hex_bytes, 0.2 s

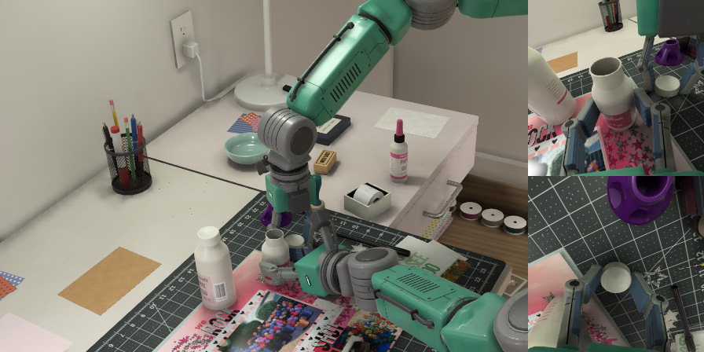R -5 836 1108, 0 100 0, 94 0 35, 36. L -32 809 1020, -65 34 68, 72 0 70, 43. Camera 851, -4 53 85, 100 7 0

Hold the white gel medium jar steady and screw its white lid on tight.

8008007D9800800800C4C7FE8088027FF7F77F9B5A
